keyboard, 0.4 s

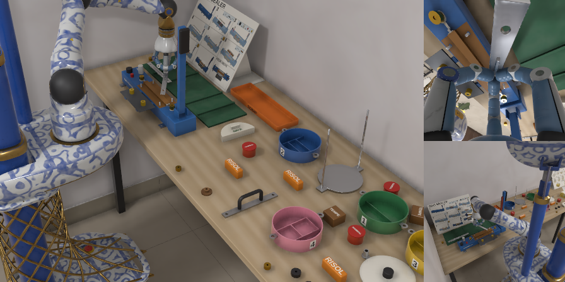R -177 1117 2040, -5 100 -2, 87 4 -49, 2, tips 0 -9 133, 8 6 133, -6 3 131. Base. Camera 1245, 0 58 82, 100 0 0

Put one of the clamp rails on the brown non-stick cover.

> f42 s13 x2
